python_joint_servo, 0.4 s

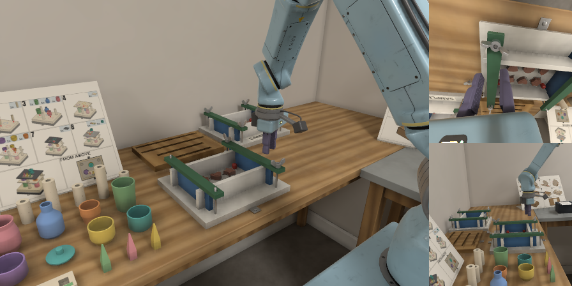R joints -27 29 -37 121 16 44 -60, 479 -10 925, 1 0 -100, -34 94 0, 28. Torso joints 498. Camera -42 525 1251, 75 -53 -39, -58 -82 -1
arm.servo_j([-0.477, 0.506, -0.640, 2.113, 0.287, 0.771, -1.041])
arm.gripper.move(0.028)
torso.move(0.498)

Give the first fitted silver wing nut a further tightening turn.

arm.servo_j([-0.425, 0.466, -0.551, 2.263, 0.329, 0.600, -1.221])
